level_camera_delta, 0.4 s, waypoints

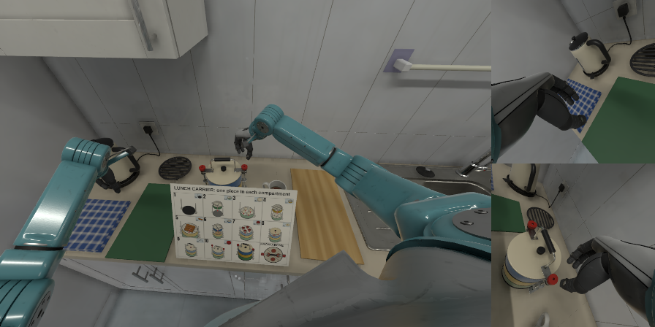R -4 458 519, 0 100 0, -56 0 83, 35, tips 15 22 125, 24 72 126, 6 72 126. L -442 460 353, 0 100 0, 89 -1 -45, 34, tips 15 -22 124, 24 -72 125, 7 -71 125. Base. Head -26 45. Camera 722, 0 70 71, 100 0 0

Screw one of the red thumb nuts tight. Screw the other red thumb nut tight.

R500500500t500500500i500500500m500500500 L500500500500500500501t500500500i501500500m500501500 B502507484 E500500
